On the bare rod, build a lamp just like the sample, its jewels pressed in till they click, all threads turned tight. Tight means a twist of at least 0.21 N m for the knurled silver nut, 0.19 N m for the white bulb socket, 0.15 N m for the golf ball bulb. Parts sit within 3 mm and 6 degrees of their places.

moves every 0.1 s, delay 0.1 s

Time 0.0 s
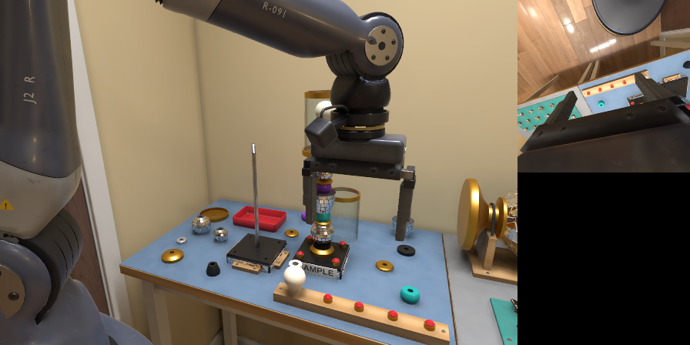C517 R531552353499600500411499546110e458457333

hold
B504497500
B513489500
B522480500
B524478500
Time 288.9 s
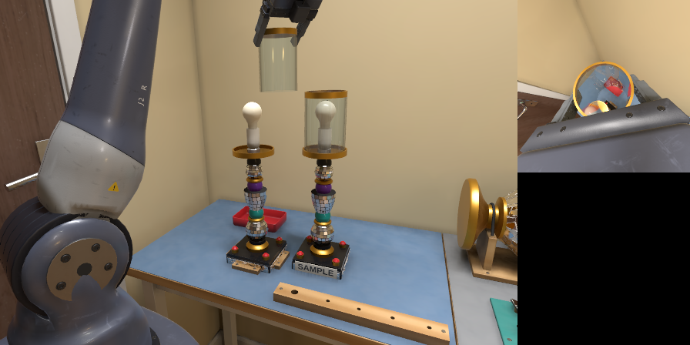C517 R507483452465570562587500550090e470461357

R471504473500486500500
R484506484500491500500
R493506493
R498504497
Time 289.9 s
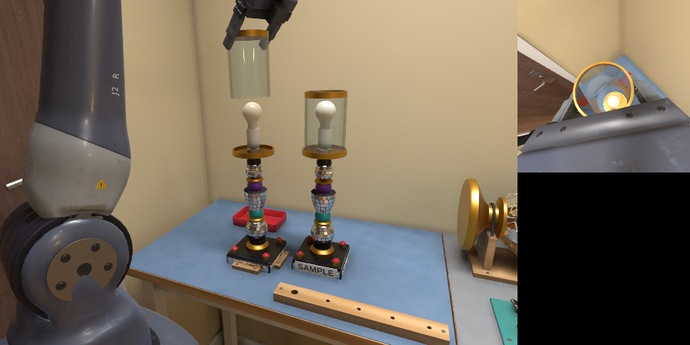C517 R493485439452570553574499568090e462457349

hold
hold
hold
R500521499
R500542499
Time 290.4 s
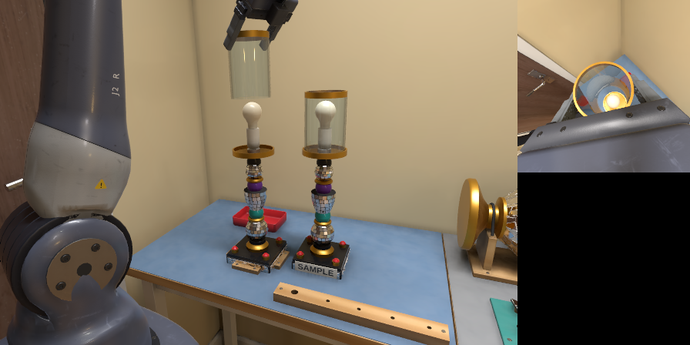C517 R493486440452570553574499568090e462457349

R500552499
R501549499499499500500
R501540499
R500530499
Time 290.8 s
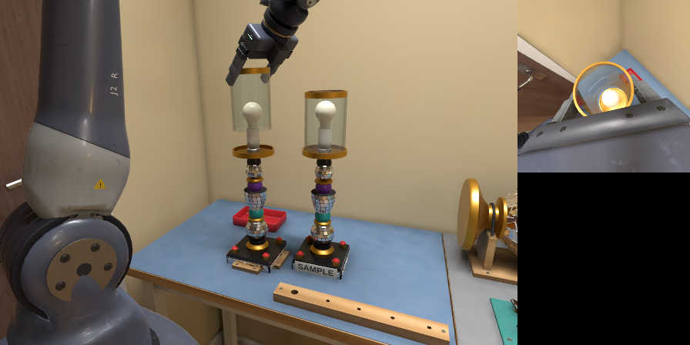C517 R493508440452570552573500568090e463457349

R500515498
hold
R500499499
hold
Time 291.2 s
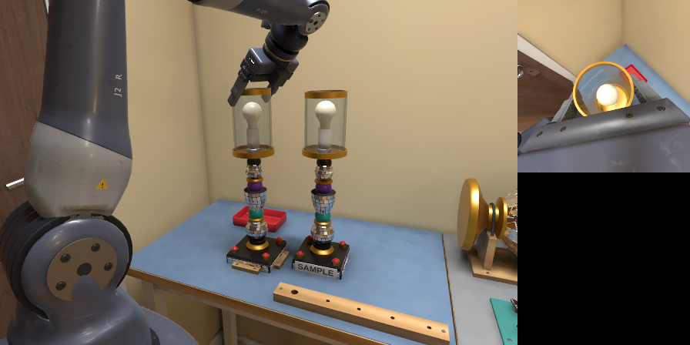C517 R493514439452571552573500568090e463457350

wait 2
R500500499
R499501499
R499502499
R500502499
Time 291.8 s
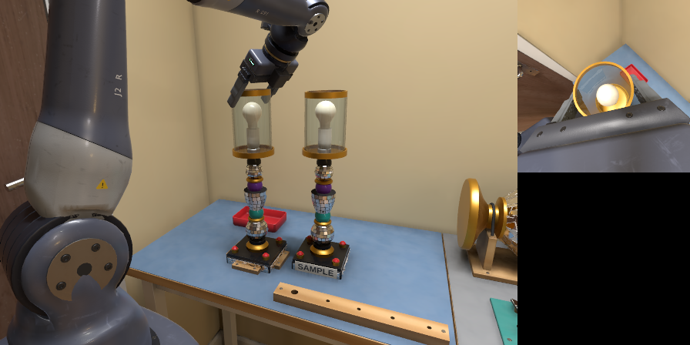C517 R493515440452571552573500568090e463457350

R500502499
R500502499
R500501500
hold
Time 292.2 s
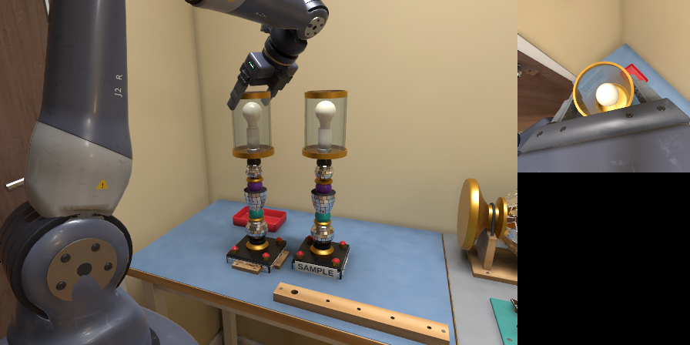C517 R493516440452571552573500568090e463457350

R500499499
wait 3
R500501499
R500503499
R500503499
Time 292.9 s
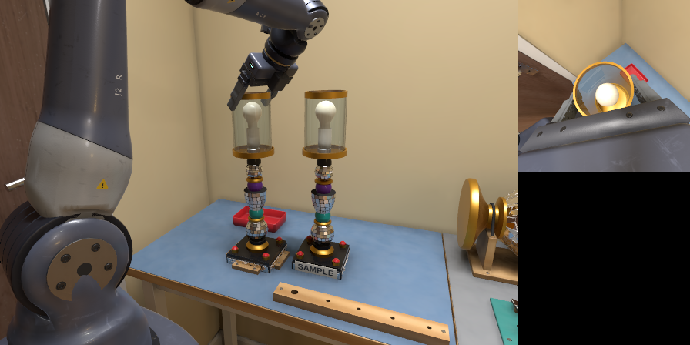C517 R493517440452571552573500568090e464457350

hold
hold
R500503499500500500511
hold
hold
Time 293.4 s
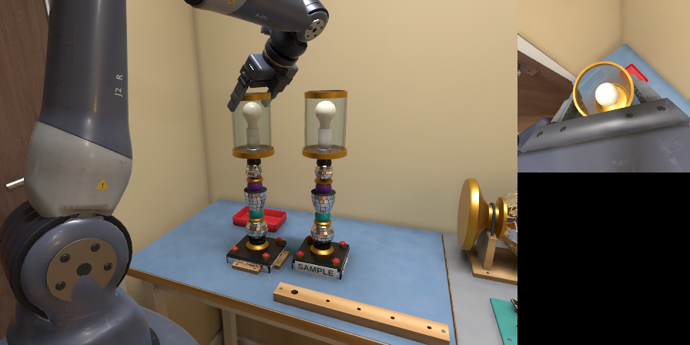C517 R493518440452570552573500568099e464457350

hold
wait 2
R508488491
R516477483500501500500
R520471479500503500500
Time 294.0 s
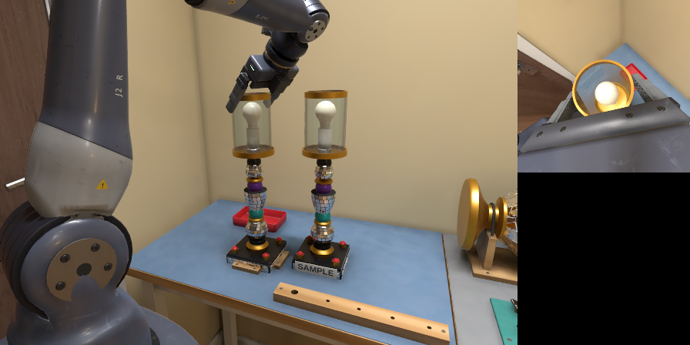C517 R494516438452570552573500568101e464457350

R516470479501503500509
R492473484502499501500
R467479490502494502500
R465487492500496500500
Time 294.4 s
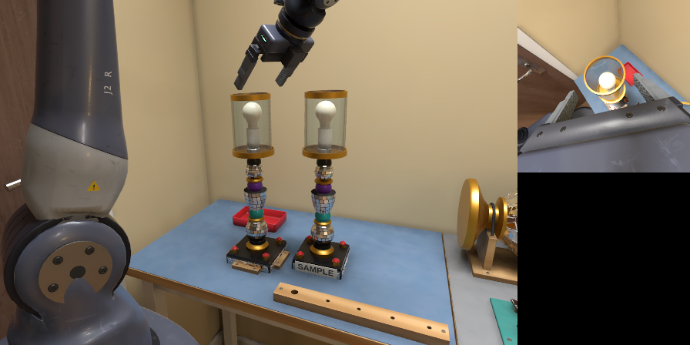C517 R498504430452569554575499567110e461456345

R477492492498501499500
R487494492498502499500
R494496493
hold
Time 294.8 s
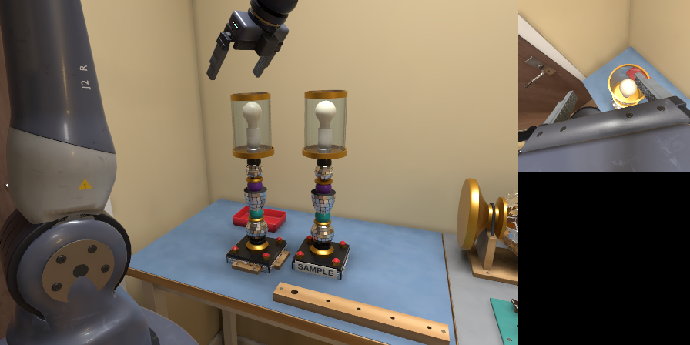C517 R487499427452570552573500568110e453454338

hold
hold
hold
hold
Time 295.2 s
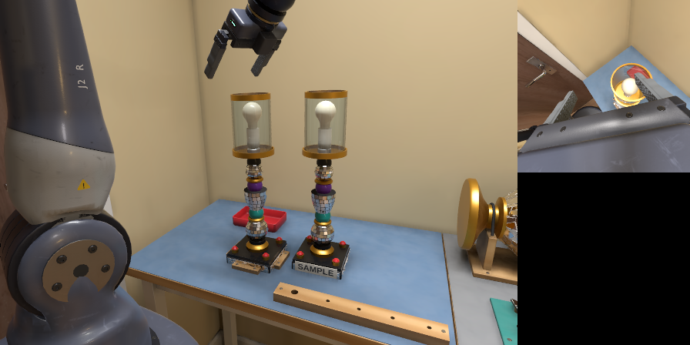C517 R486499426452570552573500568110e453454338

hold
hold
hold
hold
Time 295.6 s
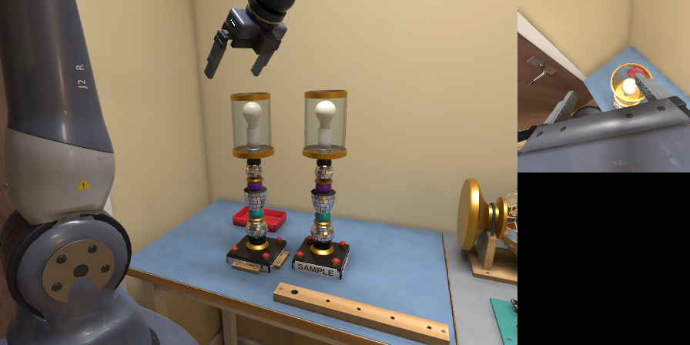C517 R486499426452570552573500568110e453454338

hold
hold
hold
hold
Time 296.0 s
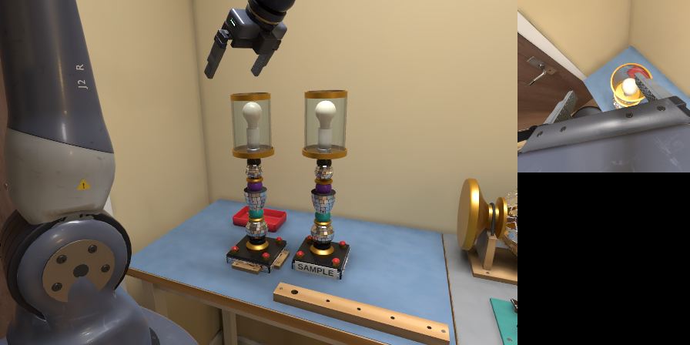C517 R486499426452570552573500568110e453454338

done
